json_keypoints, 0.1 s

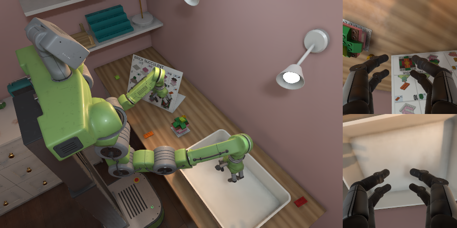R 482 -430 216, 0 0 -100, 14 99 0, 41, tips 18 -28 147, 18 29 147, -18 28 146, -18 -28 146. L 493 195 161, 11 11 -99, -33 94 6, 47, tips 18 32 147, 18 -32 147, -18 -32 147, -18 32 147. Base. Camera 45 -675 1195, 32 55 -77, 84 -55 -4
{"right": {"points": [481.8, -430.0, 335.8, 477.4, -460.4, 215.9, 485.8, -399.8, 215.8], "thumb": [18.4, -28.4, 146.6], "index": [18.4, 28.8, 146.9], "middle": [-18.4, 28.2, 146.3], "ring": [-18.4, -28.1, 146.4]}, "left": {"points": [480.2, 182.3, 279.6, 482.0, 226.7, 163.2, 504.4, 163.4, 158.8], "thumb": [18.5, 31.8, 146.9], "index": [18.4, -31.5, 146.9], "middle": [-18.4, -31.5, 146.7], "ring": [-18.4, 31.5, 146.6]}, "base": [0.0, 0.0, 0.000]}

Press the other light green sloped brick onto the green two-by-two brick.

{"right": {"points": [481.7, -429.9, 335.7, 477.4, -460.4, 215.8, 485.8, -399.8, 215.7]}, "left": {"points": [464.3, 227.1, 273.5, 458.0, 276.2, 159.2, 490.0, 217.7, 152.0], "index": [18.4, -31.0, 146.9], "middle": [-18.4, -31.8, 146.6], "ring": [-18.4, 31.6, 146.6]}, "base": [0.0, -0.1, 0.000]}
